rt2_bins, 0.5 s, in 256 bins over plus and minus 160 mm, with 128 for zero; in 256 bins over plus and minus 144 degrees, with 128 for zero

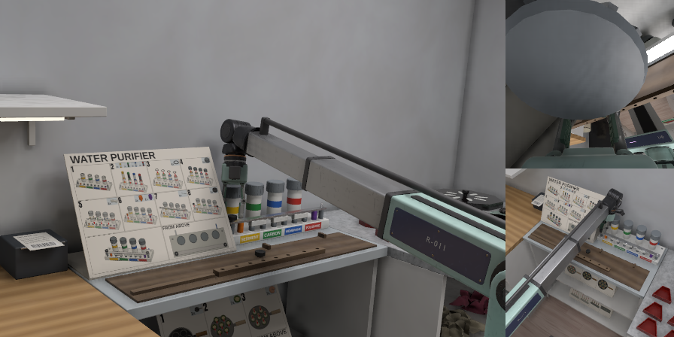R 924 -48 89, -22 17 -96, -61 -79 0, 33. Base. Camera -327 943 495, 75 -64 -17, -64 -77 6

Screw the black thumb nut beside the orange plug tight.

0 125 126 127 128 128 101 255 128 128 128
